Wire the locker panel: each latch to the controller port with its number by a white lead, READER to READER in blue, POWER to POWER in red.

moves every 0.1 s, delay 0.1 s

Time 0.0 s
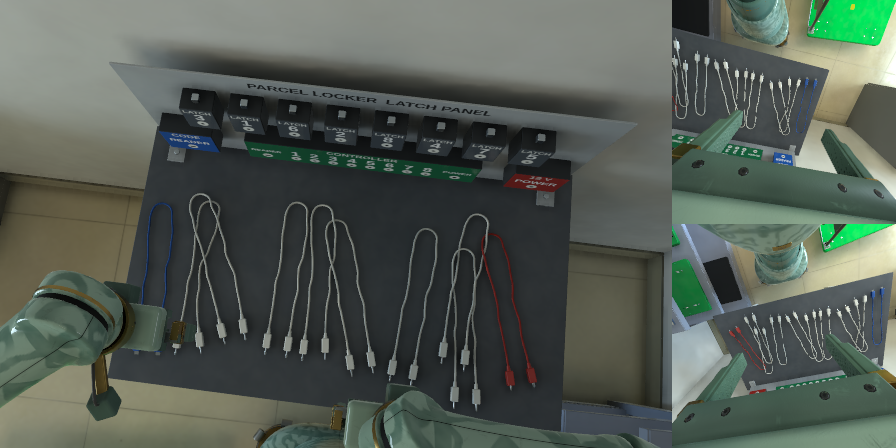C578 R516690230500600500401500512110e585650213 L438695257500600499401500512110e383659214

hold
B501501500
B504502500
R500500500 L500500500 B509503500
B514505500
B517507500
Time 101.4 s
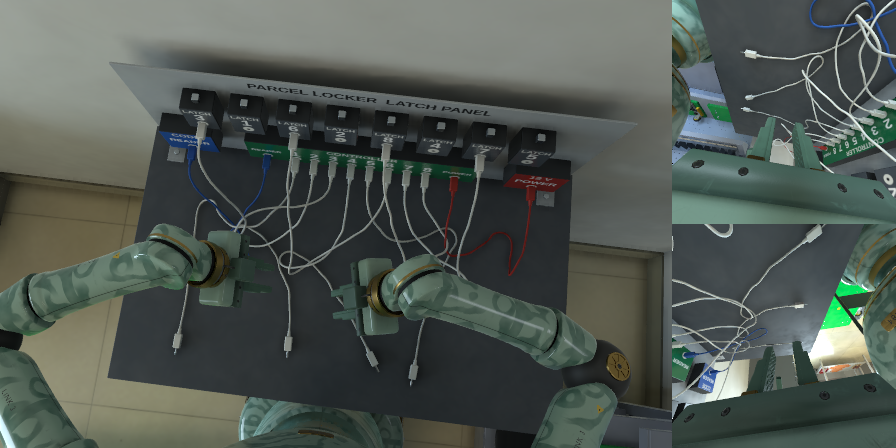C578 R497749264448585488523500403025e590721244 L469750275552585489522499598025e374713253

R492516464500462500500 L470517469499532500500
R498517468500462500500 L467519471499532501500
R505519473500462500500 L464520474499532501500
R510520477499462500500e484508505 L462521477499532501500
R516522482499462500500e485508504 L460523481500532501500
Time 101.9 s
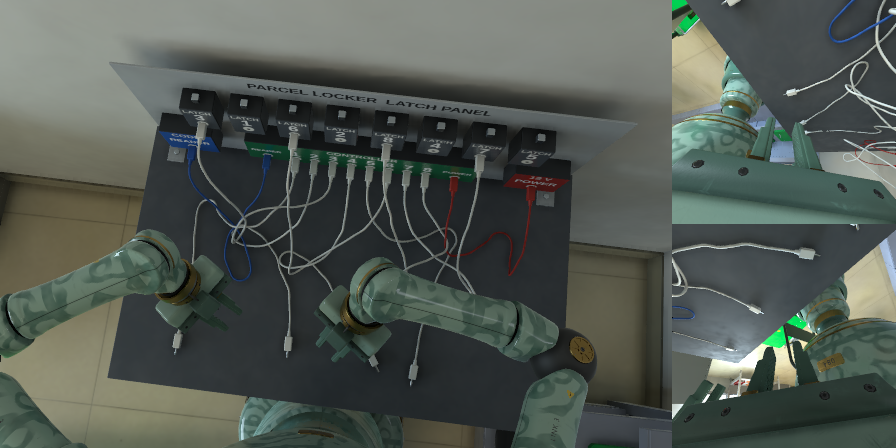C578 R496759248469584457581500442025e581725247 L451760260537585462573499568025e367714245

R520524487500462500500e487505503 L460525485500532501500
R523526493501462499500e488504503 L460527488499531501500
R525528498500463499500e488505502 L460530492500531502500
R525531503500464500500e488508501 L462532496500530501500
R523533506500466500500e488510499 L467534498500528501500
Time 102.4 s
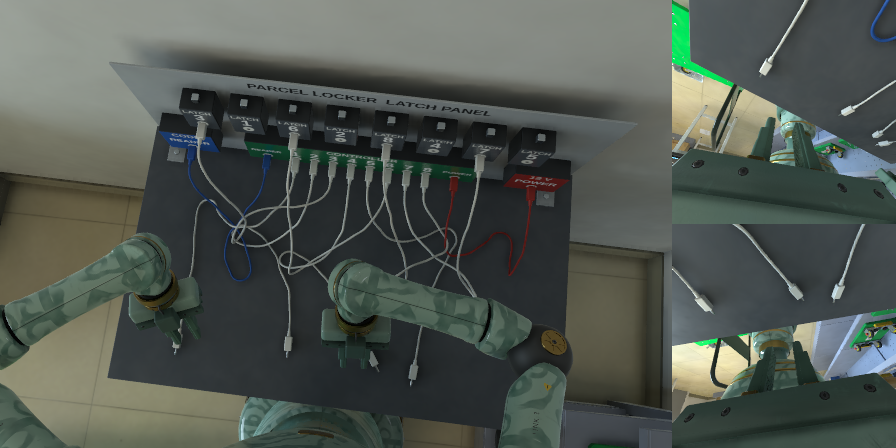C578 R509775245504584447600500509025e574729248 L429776255510585448599499517025e366716241

R518533507500471500500e487511498 L475533500500523501500
R512528506501477500500e488507500 L484528502500518501500
R507521504501485500500e492505500 L492520501501512501500
R503514502501492500500e494505498 L497512500501506501500
R501507500e496504498 L500506500
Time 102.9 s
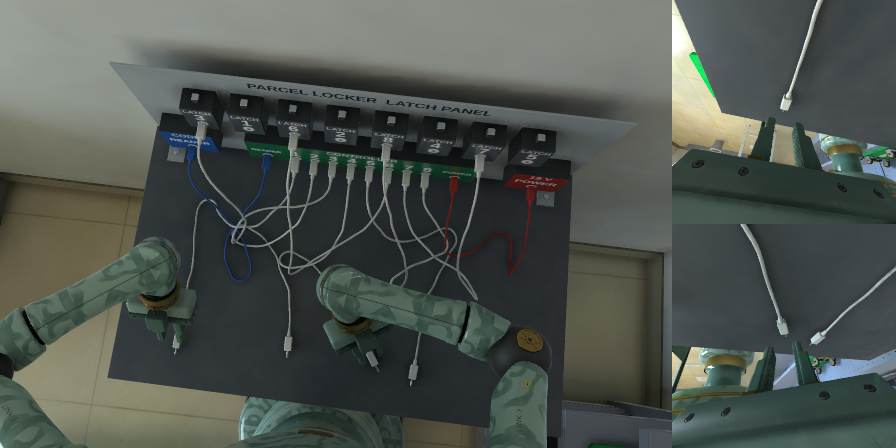C578 R515788248524585452589501545025e569733247 L421789255494585447599500487025e369723242

R500502499501499500500e498502499
Re499501500 L500500500
R500499500500500500500
hold
R500500500
R500501499 L500501499500501500500
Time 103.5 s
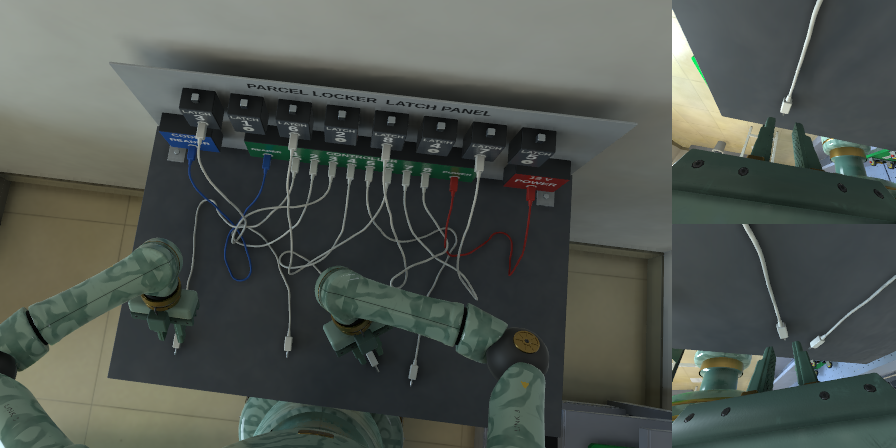C578 R515789248524585453589500546025e569734247 L422789255493585448599500487025e370723242

R501505498501501500500 L500505498
R502510497502502501500 L499511497
R502516496502502501500 L499516497e503512495
R502518496 L500518498
R502517498501501500500 L500517499
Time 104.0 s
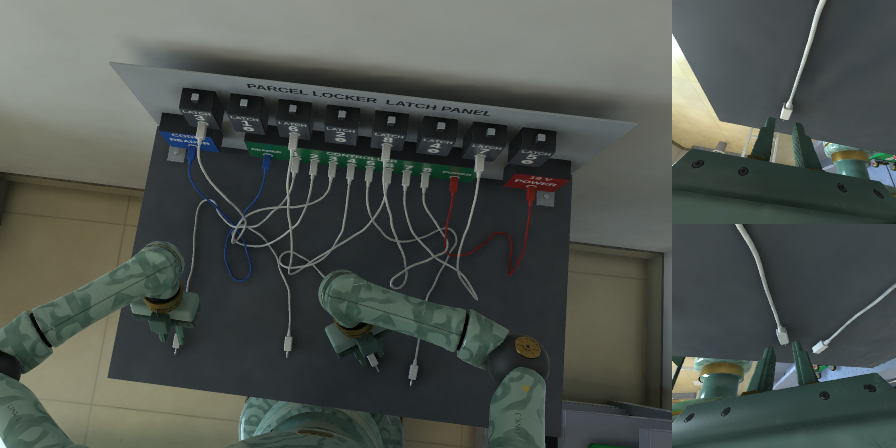C578 R515794246523586454590500544025e570739243 L421795254493585447599500486025e371727240

R501514499 L500514499
R500508499 L500508499
R500503500 L500503500
R500501500
hold
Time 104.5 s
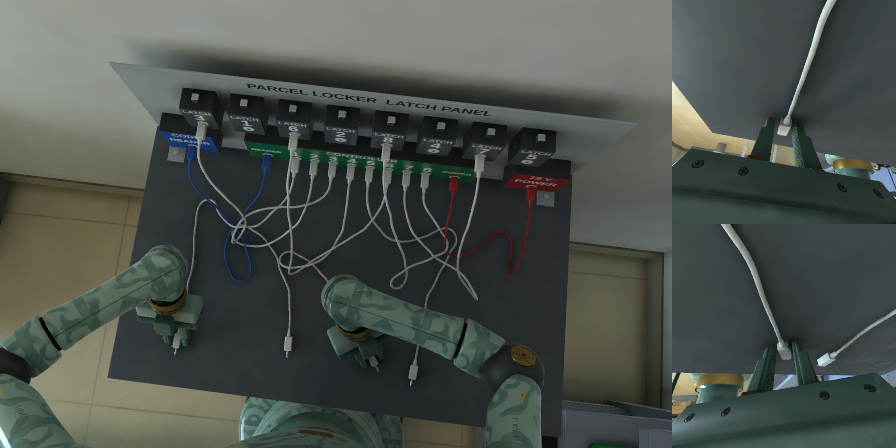C578 R516799246522586454590500543025e569741241 L421800254493585447599500486025e372729240

R500501500500500500475 L500501500500500500475
hold
hold
hold
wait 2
R500491500500502500500 L501493500
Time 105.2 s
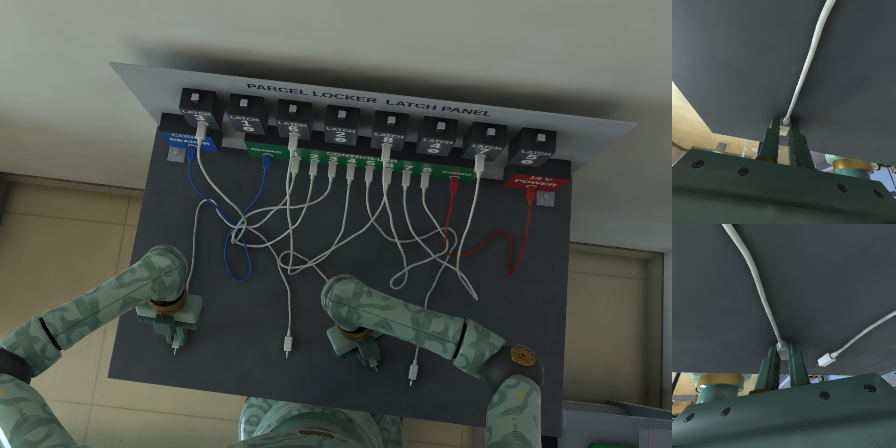C578 R516799246522586454590500543013e569741241 L421800254493585447599500486013e372729240

R497480499500505500500 L504483500500497500500
R489468495500514500500 L512470499500490500500
R480461491500524500500e508482510 L519462497500483500500
R474460492500531500500e507485507 L527461499500476500500
R470464495499536500500e506489505 L533464502500471499500
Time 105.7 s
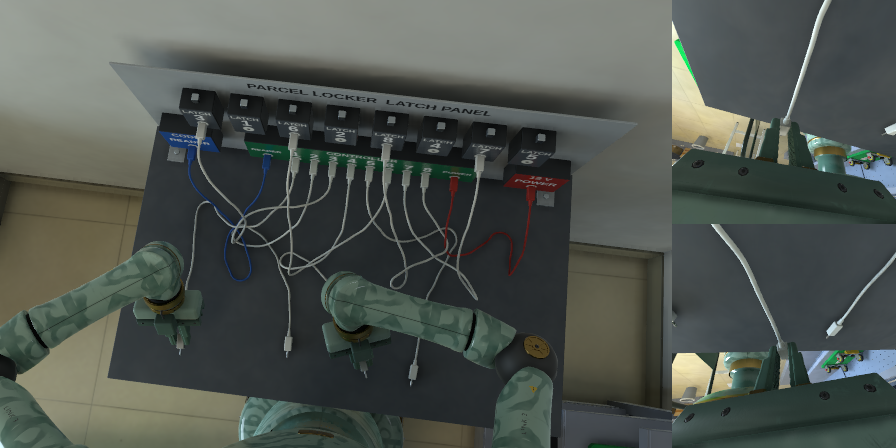C578 R508783243506587451599500512013e573733246 L429784254505585448599500510013e369722241

R468469500499538501500 L536468506500469499500
R469473505499538501500 L535472509500468499500
R471475511500538501500 L534474513499468499500
R473477515500538500500 L533476517500468499500
R476479520500538500500 L531478520500468499500
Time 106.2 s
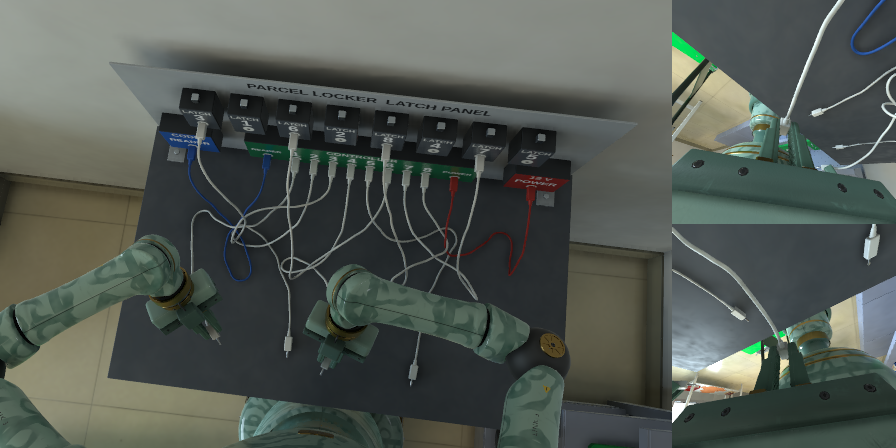C578 R492768247471586458582500443013e576729247 L448769259534585460576500564013e368718243

R479480525500538501500e504499499 L528480523500468499500
R484481529500538501500e505499499 L526480526500467500500
R489482531500538501500e506495500 L523481528501468500500
R494482535501538500500e507492501 L520481531501468499500
R499483537501538500500 L517483531501467499500
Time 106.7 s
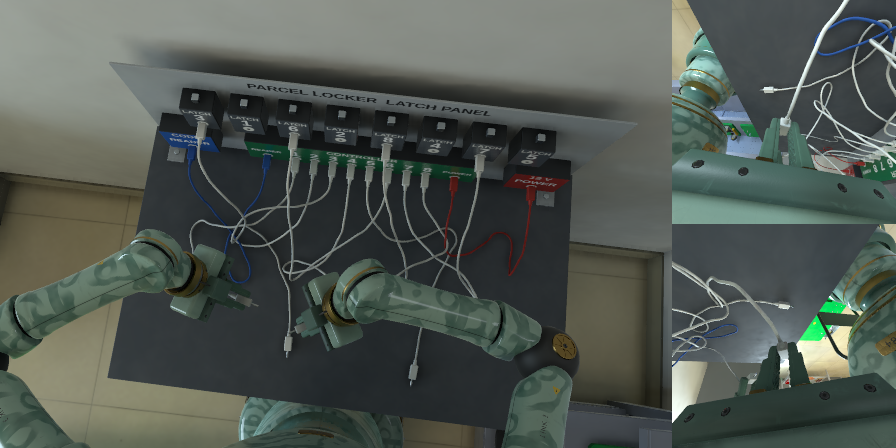C578 R484758264450586487525500403013e578727248 L462759274551585486526500597013e370717247

R505484538501538501500 L513483532500467500500
R512484538501538501500 L510484533500468500500
R518484538500538500500 L507485533501467500500
R523485538500537500500 L504485533501467500500
R529485537501537500500e511488499 L501485532501467499500
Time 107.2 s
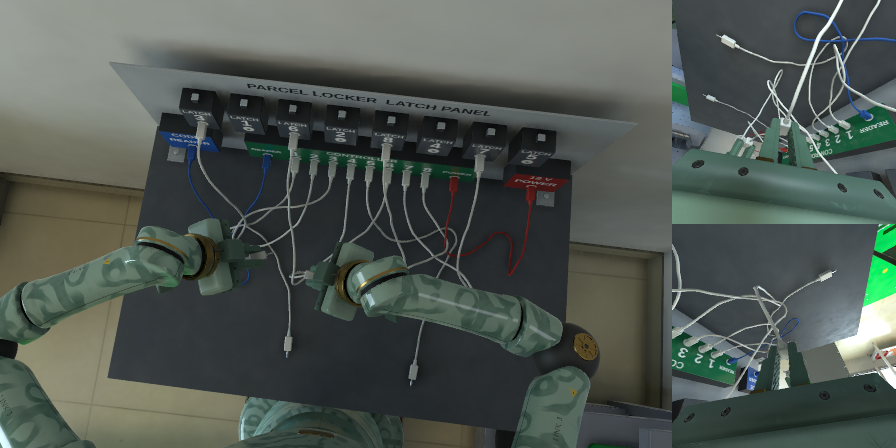C578 R491749285453586523455500411013e584719248 L467750292549585518465500594013e374714253

R535486535501538500500e511488499 L499485532500467499500
R539487532501538500500 L496486531500468500500
R543488530501537500500 L494487530500467500500
R546488529500536500500 L493489530500467500500
R549490528500536500500 L492490530500467500500
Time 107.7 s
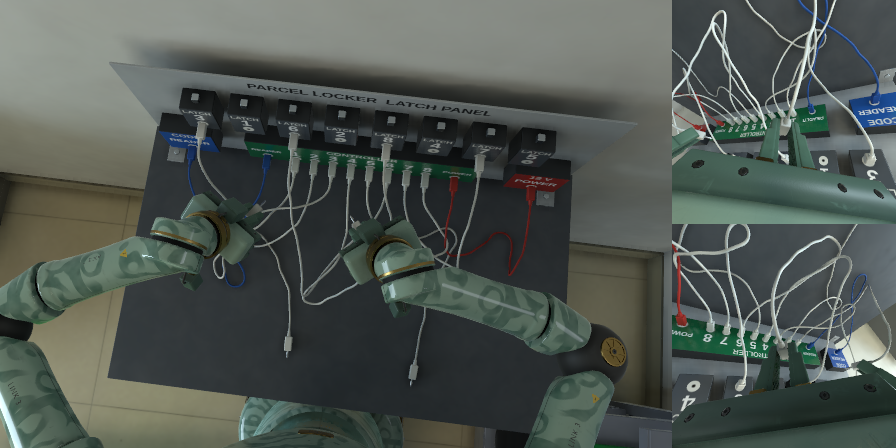C578 R514742303479585548408500461013e590712248 L465743309530585543417500556013e382711261

R550493528501535500500 L492493532500469500500
R548496529501532500500 L493496534501471500500
R538499530500524500500 L495500534501478500500
R526502529500515499500 L498503531500487500500
R513503521501508499500 L500504522500494500500
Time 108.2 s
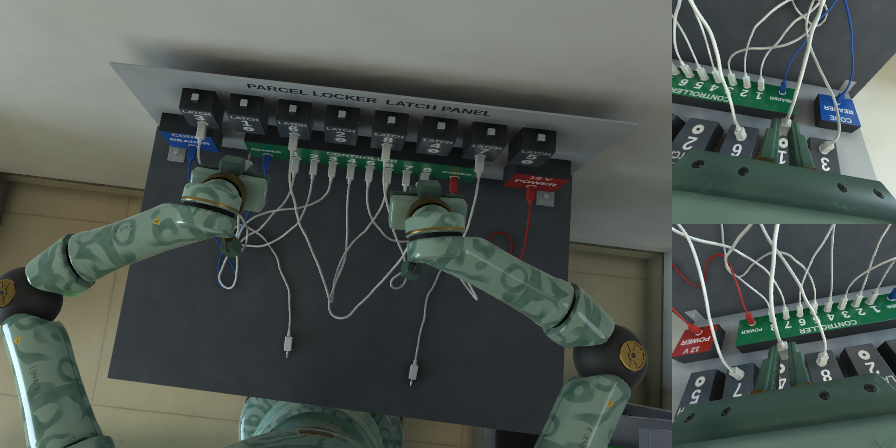C578 R536741319505585552401500510013e591707248 L462742327507585552401500515013e393708269

R504503513 L501503513
R501501506 L501501505
R500500502 L500500501
R499500500
hold
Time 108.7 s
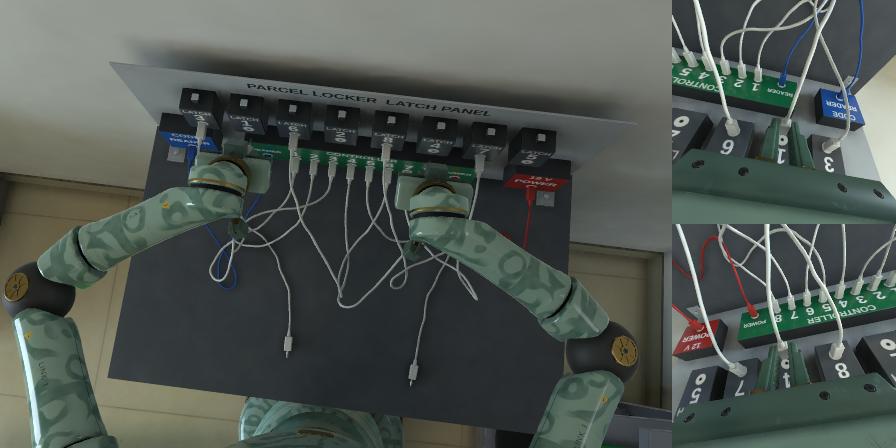C578 R537742323507585553401500513013e590707249 L463743331507585552401500513013e395709269

hold
hold
hold
R503500503 L498500504
R505500506 L496500507
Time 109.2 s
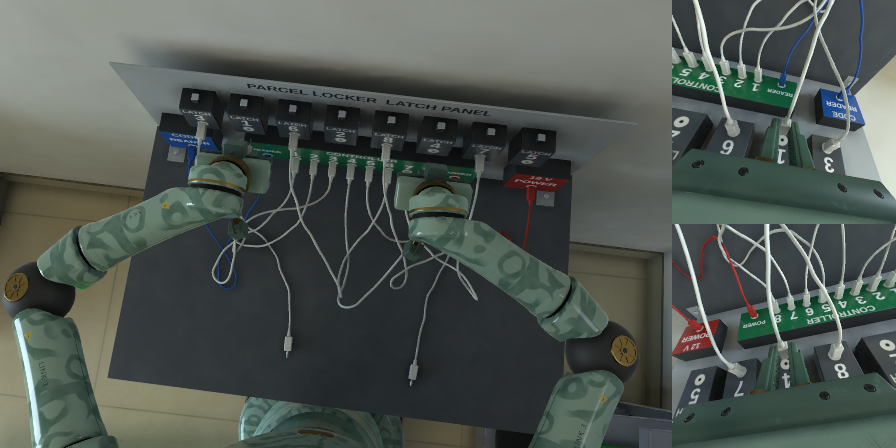C578 R538742323507585553401500513013e590708249 L462743332507585552401500513013e396709270

R505500507 L497500508
R503500507 L499499507
R501500506 L500499506
R501499506 L501499506
R501499507 L501499507501500500500
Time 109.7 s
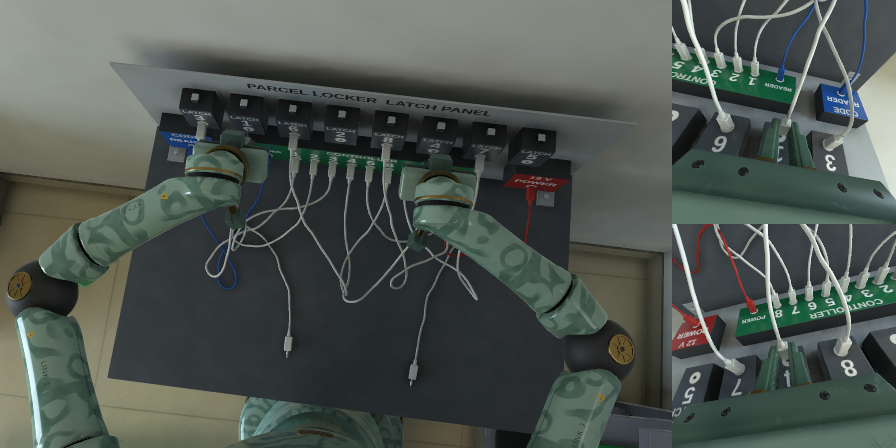C578 R539742328507585553401500513013e589708250 L462743336507585552401500513013e397709270

R501500507 L501499507
R501500505501500500500 L501500506
R500500503
hold
L500500501
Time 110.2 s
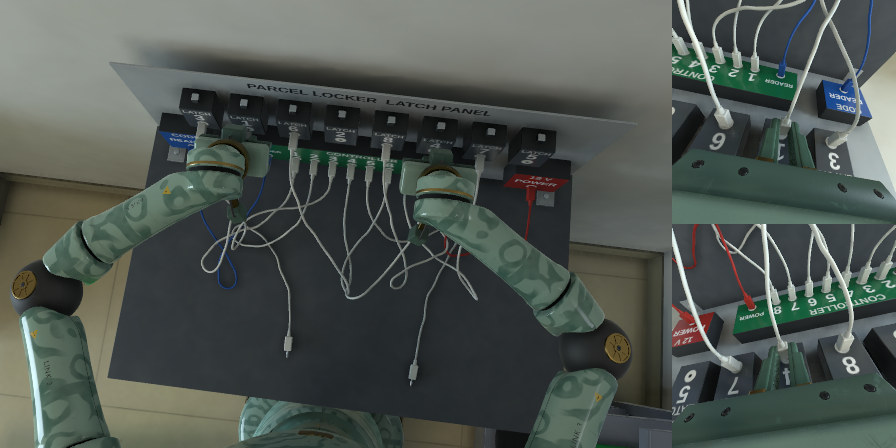C578 R539742329507585553401500513013e588708250 L462743338506585553401499513013e398709271

hold
R501500505 L501500505501500499500
R501501509501500500500 L501500509
R501502511503500500500 L501501511503500500500
R501502511505500500500 L501502511505500500500
R502502510503500500500 L501502509503500500500
R502502510499500500500 L501501509498500500500
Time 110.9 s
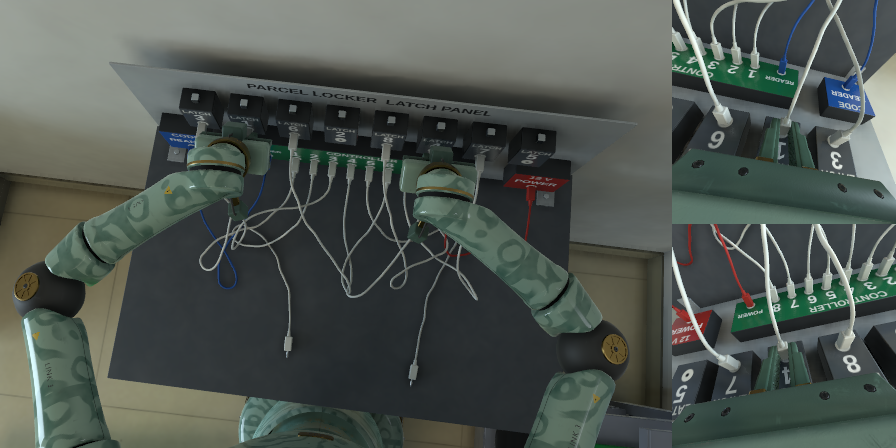C578 R540742330507584554401500513013e587708250 L462744339507583555401499513013e399709271

R502502510498500500500
R501502509
hold
hold
R501501504 L500501504
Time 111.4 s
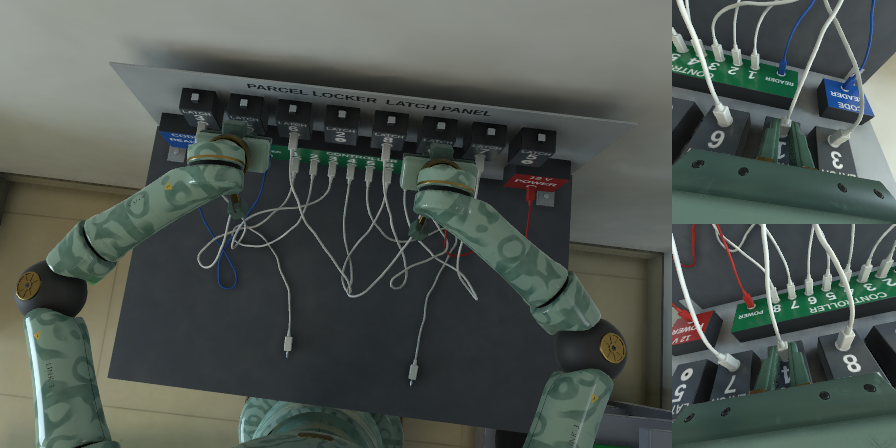C578 R540742330507585552401500512013e586707251 L462743339506585552401500513013e400709271

R500501500502500500512 L500500500501500499512
R500500499
L500500499501500500500
hold
R500498498 L499498497
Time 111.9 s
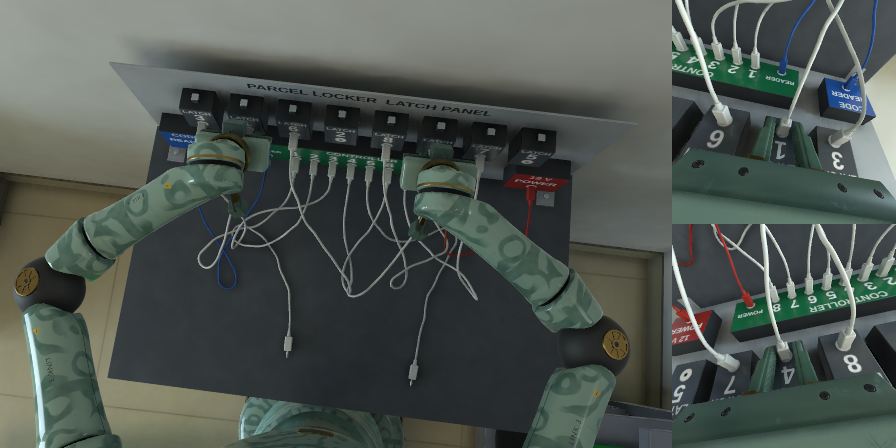C578 R540742330507585553401500512025e587708251 L462743339507585553401500513025e399709271

R499495493 L499494492
R497490483500498500500 L499489483500502500500
R493485469500491500500 L501485468500509500500
R489484458500483500500 L506485457500517500500
R482492456499474500500 L515492454500526500500
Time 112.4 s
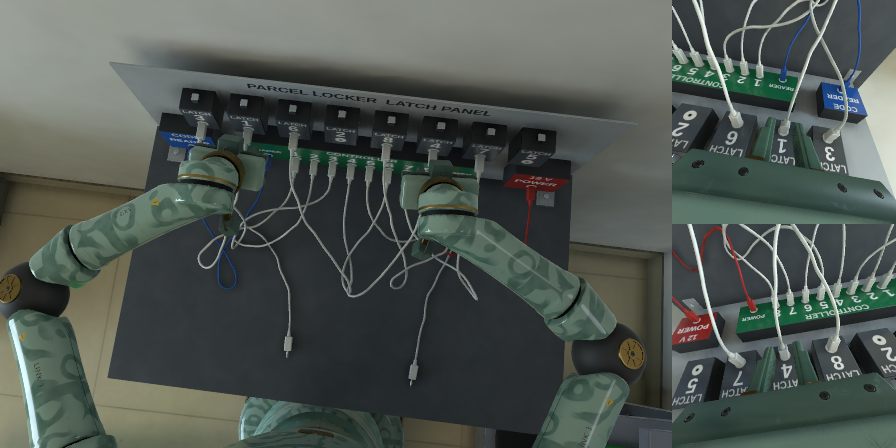C578 R537737318500584554400500499025e594706246 L463738327514584552403500526025e391707268

R476501459499467500500 L525501455499533500500
R472508463499464500500 L533507459499536501500
R472510464499463500500 L536509461499537501500
R473511463499463500500 L536510460499537500500
R473512461499463500500 L535511458500536500500
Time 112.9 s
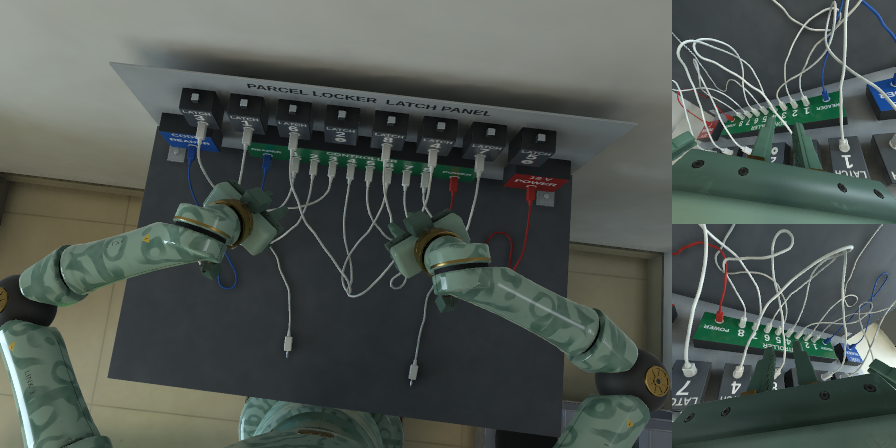C578 R523740298468585542421501439025e601712238 L479741304542585532439500579025e389712265

R476513460499463500500 L532513457500536500500
R480514459499463501500e502516491 L528514457499536500500
R485515458499463501500e501516491 L524514457499537500500
R490516458499463500500e501513491 L519515457499537500500
R495517458499463500500 L513517458500536500500e513516499
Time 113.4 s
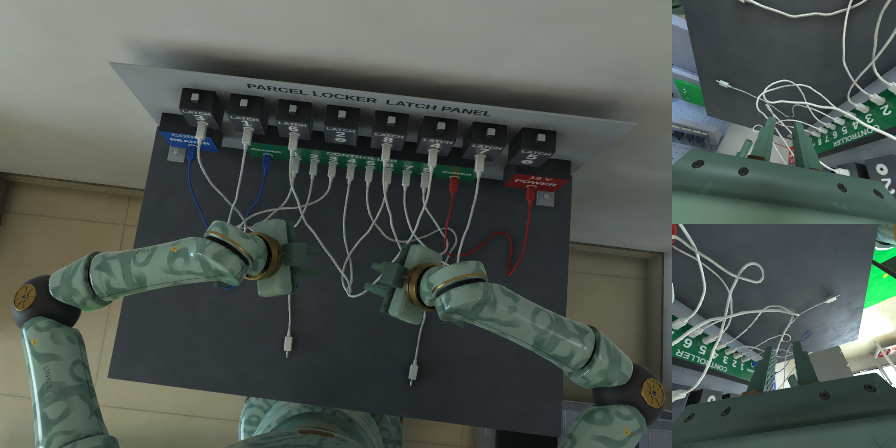C578 R513749273448585508486500401025e602719234 L494749278553585495510500599025e395719266

R500519457499463500500 L507519459500537500500e513517499
R506521459499463500500 L501520463500537500500e511514499
R511522462499463500500 L495521466500537500500e510511498
R517524465500464500500 L489524469500537501500e509511497
R522526467500464500500 L484526474500537501500
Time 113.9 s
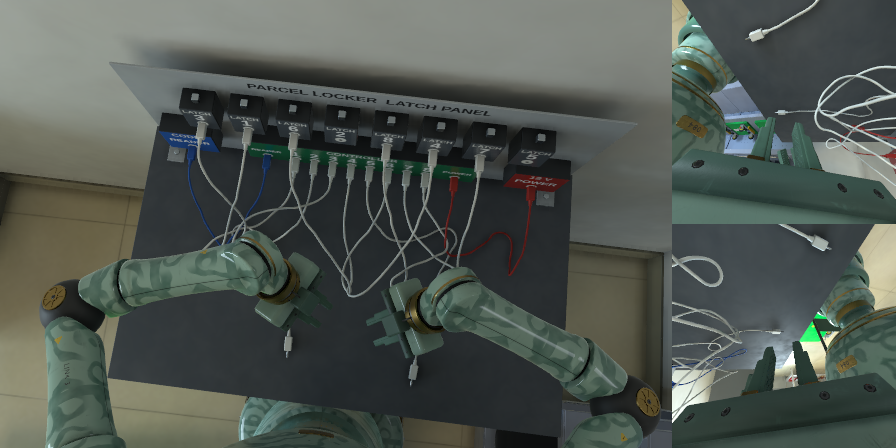C578 R517760254452585476546500411025e604724229 L492760261540585465567500574025e401727265

R527529471499463499500 L479530479500537501500
R529531477500464499500 L476532484500536500500
R529535482500465500500 L474536490499535500500
R528536487500468500500 L475537495500533501500
R522535492500474499500 L481536498500527501500
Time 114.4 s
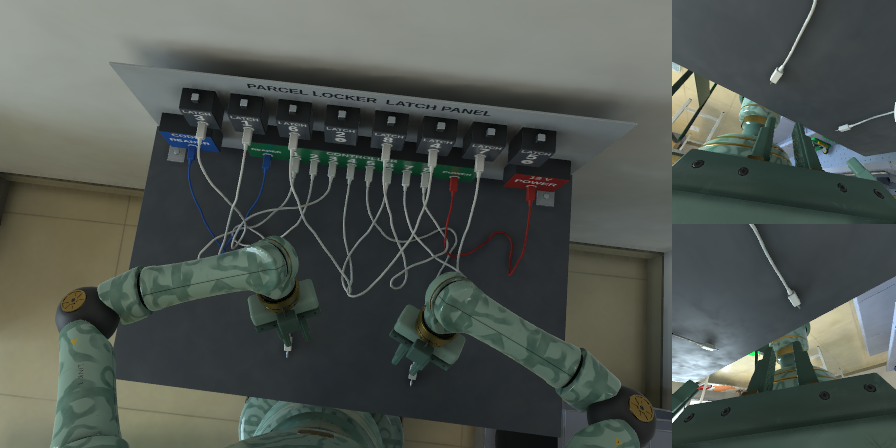C578 R532778242477585452591501458025e603729225 L479778253509585447599500517025e405733263

R515531496500480499500 L487532500500521500500
R508523498500487499500 L493523500501513500500
R503514500500493500500 L497513500501507500500
R501506500501497500500 L499506500
R500502500 L500503500
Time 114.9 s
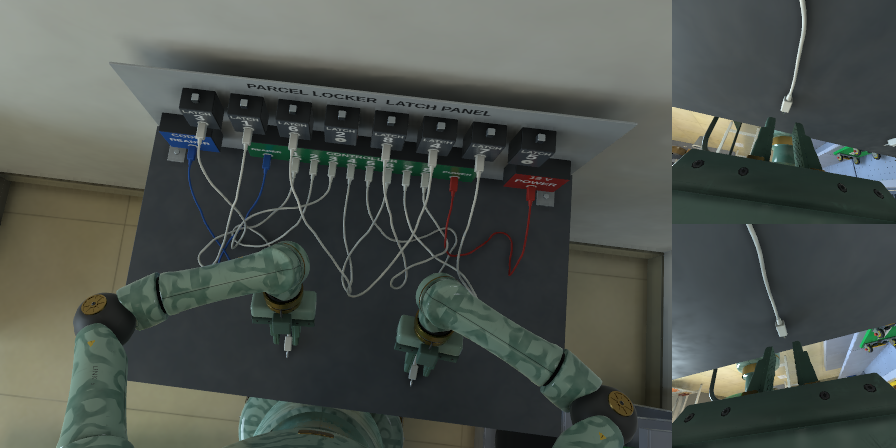C578 R536789241489585448598500479025e599734225 L476789253497585447600500494025e409737261

hold
hold
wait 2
R500505499 L500505498500501500500
R499511497500501500500 L500511496e503509494
R499516496 L500516496e504512492
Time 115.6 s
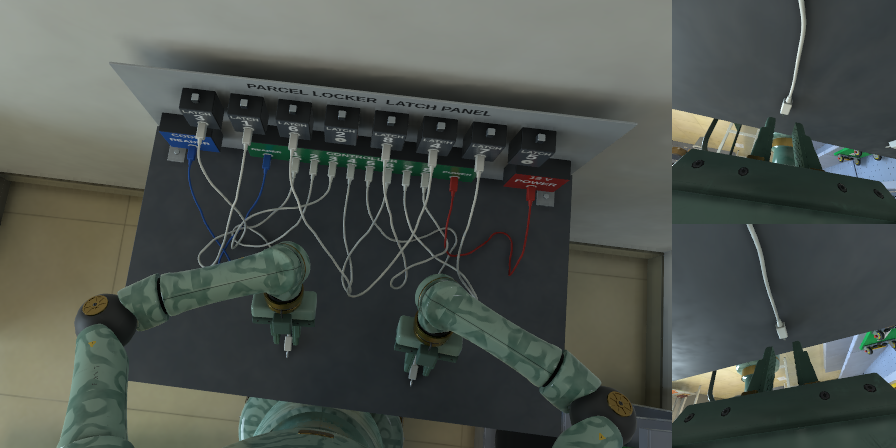C578 R536791241489585448598500479025e599735224 L476792253497585447600500493025e409739260

R499518497 L500518497e504512491
R500517498e494512493 L499517499501500501500
R500513499 L499514499
R500508499 L500508499
R500503500
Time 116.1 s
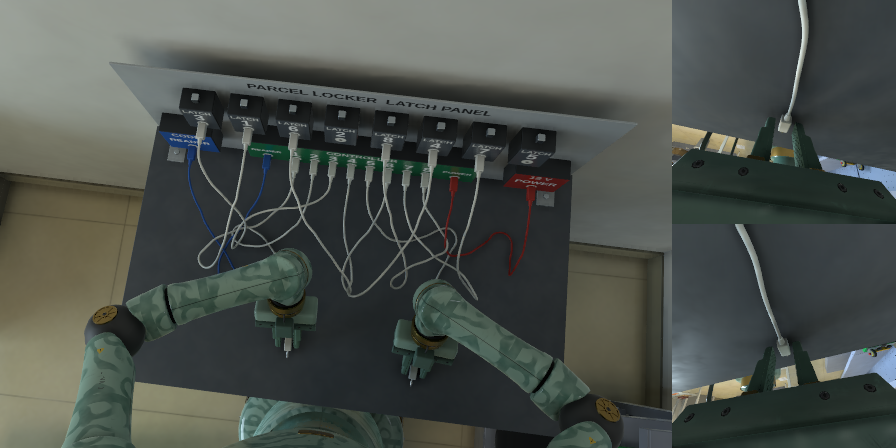C578 R536799240488585448598500478025e597740222 L476800252496585447600501493025e411743256

L500501500
hold
hold
R500501500500501500475 L500501500500500500475
hold
hold
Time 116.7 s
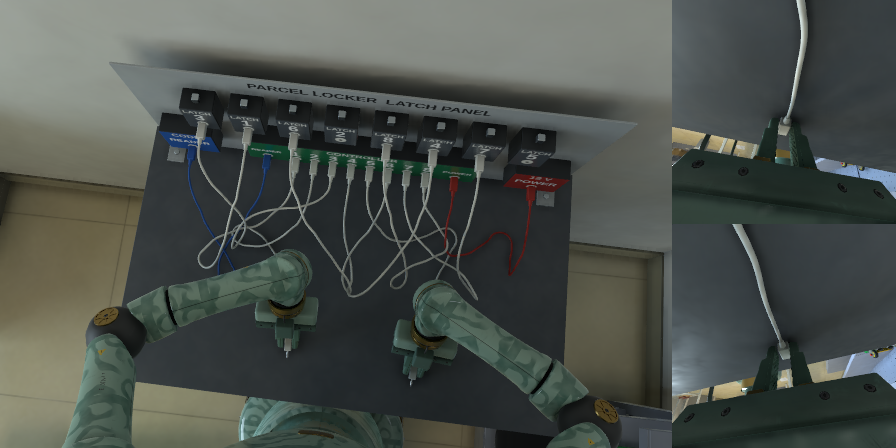C578 R536799240488585448597500477013e597740221 L476800252496585447600500493013e411743256

hold
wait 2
R500491500500501499500 L501491500500499500500
R498480500500504499500 L503480499500496500500
R491467502500512500500 L511467499500488500500
R485457505500522501500 L520458499500479500500
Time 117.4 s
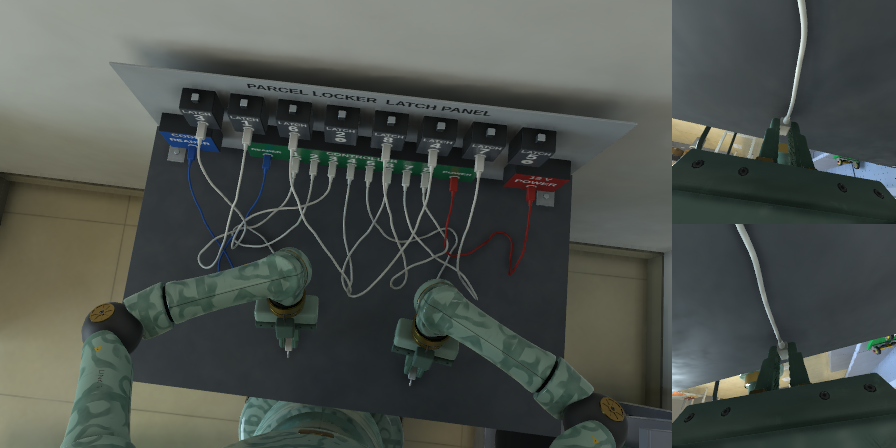C578 R533789241482585451594500465013e599736223 L479790252503585448600500506013e409740259

R481456510500530501500 L527457502500471500500
R481460515499534500500 L531461505499466499500
R482465520499537500500 L532465511500464499500e497494503
R485469524500537501500 L530469516500463499500e499496503
R490473528501537501500 L529472520500463499500e500495504
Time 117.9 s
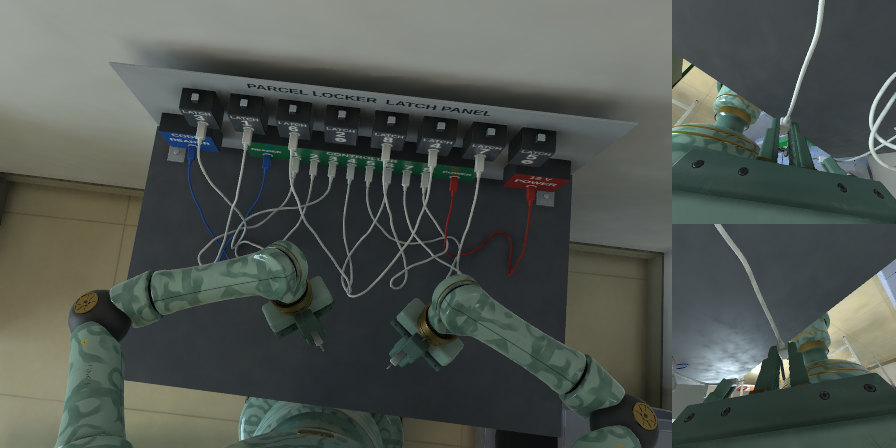C578 R525771250457585469558500419013e606728222 L494771256531585458580500560013e407734262

R494475531501537500500 L526475523500463499500e501494505
R499476534500537500500 L522476527500463499500e502493505
R504478535500537500500 L519478530500463500500e503492506
R510479536501537500500 L516479533500463500500e504491506
R516480536501537500500 L512479535501463499500e505490507
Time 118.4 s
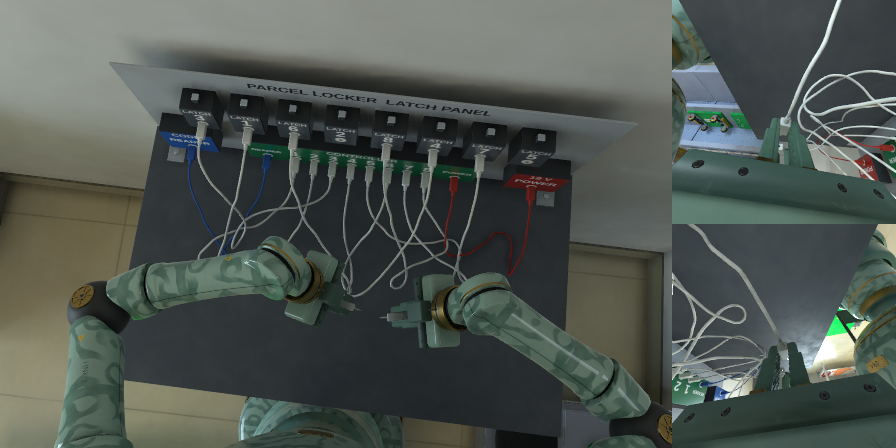C578 R526758269447585504492500400013e610722221 L506759272551585488523501597013e409730266

R521480536501537500500 L508480535501463499500e505489508
R525481536501537500500 L504481536500463500500e507488509
R531482534500537500500 L500482536500463500500
R536483532500537500500 L498483535500463500500
R539483530501536500500 L495483534500463500500
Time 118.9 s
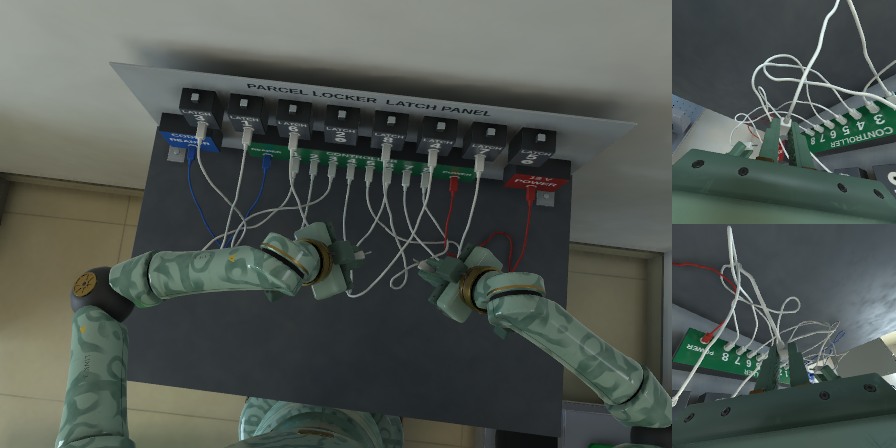C578 R543747289465585540425500434013e614715219 L508748293545585526449500586013e413722271

R542484529501536500500 L492484533501462500500
R545486528500536500500 L490486532501462499500
R547487527500536499500 L488487532500463499500
R546490528501534499500 L488490534500465500500
R543494530501530499500 L490493535500467500500
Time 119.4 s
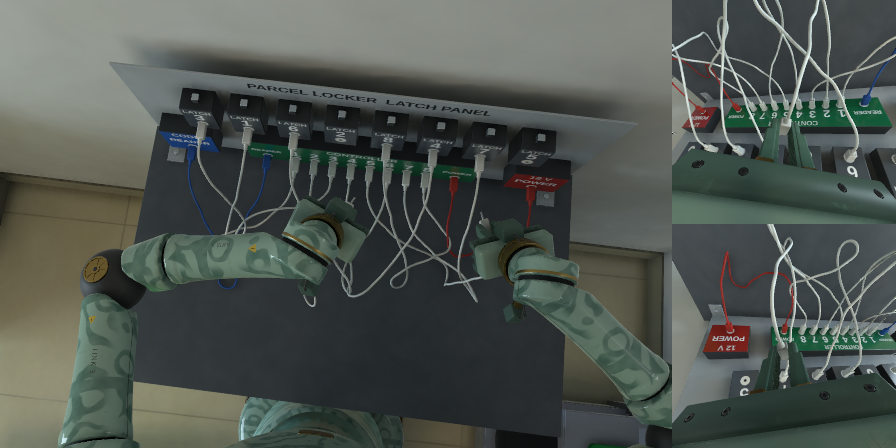C578 R566741303493585553401500488013e615709220 L503742310521585548408500540013e421712276

R534499532500523500500 L494498535500474500500
R522503531500515500500 L498503533500484500500
R511504523 L500504525501492500500
R504503514500502499500 L501503515
R500501506 L501501506
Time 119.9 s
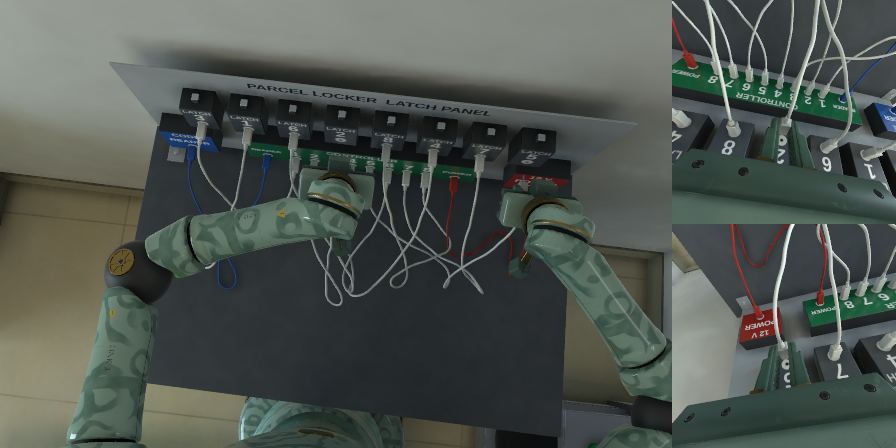C578 R577742317507585552401500513013e611710227 L502743326506585553401499513013e430709277

hold
R499500500
hold
hold
hold
R502500503501500500500 L498500503
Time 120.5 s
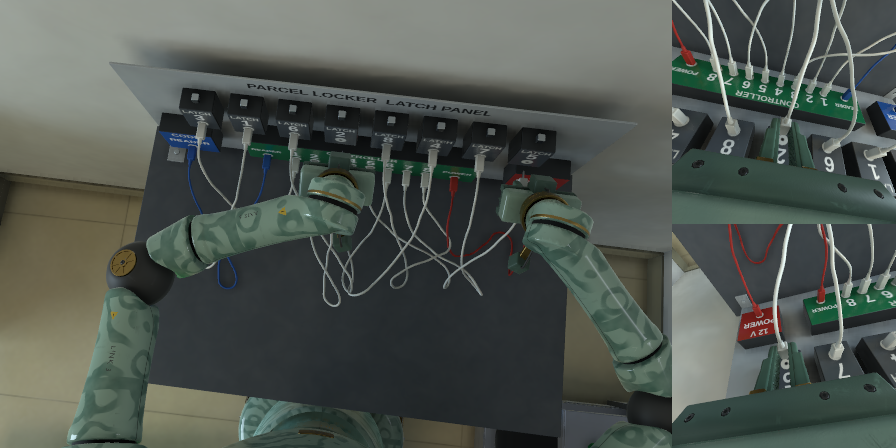C578 R577742318507585552401500513013e610710228 L502743326507585553401500513013e430709277

R505500506 L496500507
R504500507 L497500508
R502500506 L499500507
R501499506 L500499506
R501499506 L500499506
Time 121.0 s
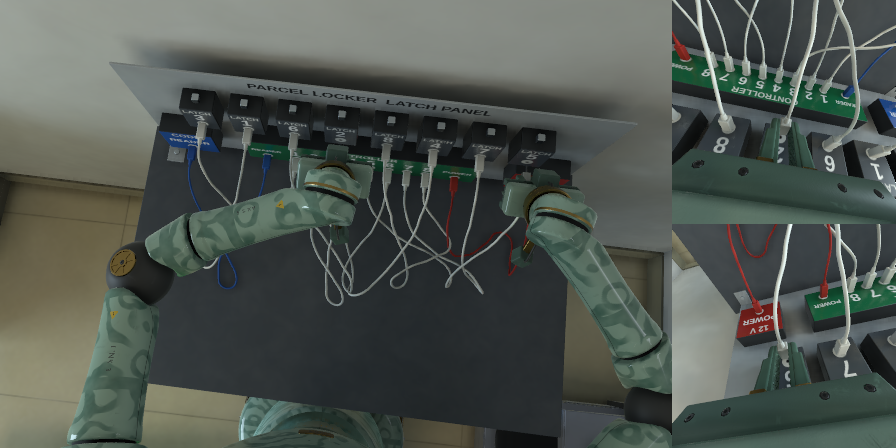C578 R579742321507585553401500513013e609711230 L501743330507585553401500513013e431709277

R501500507 L500500508
R500500508501499500500 L501500508501500499500
R500500506
hold
hold
